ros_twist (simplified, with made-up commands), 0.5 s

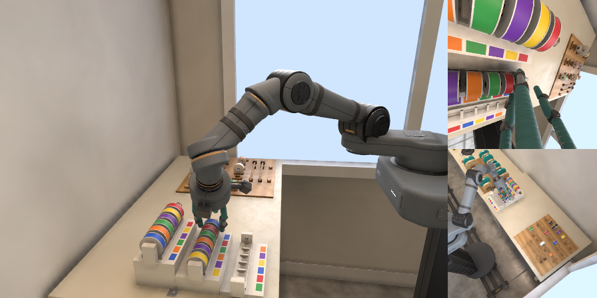R 622 113 81, 12 -50 -86, 82 -43 37, 56. Base. Camera 435 857 556, 18 -93 -32, -98 -18 -3

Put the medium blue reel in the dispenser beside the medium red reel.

twist: {linear: {x: 0.000, y: 0.000, z: -0.001}, angular: {x: 0.00, y: 0.00, z: 0.00}}
gripper: {position: 0.066}
cmd_vel: {linear: {x: 0.000, y: 0.000}, angular: {z: 0.000}}
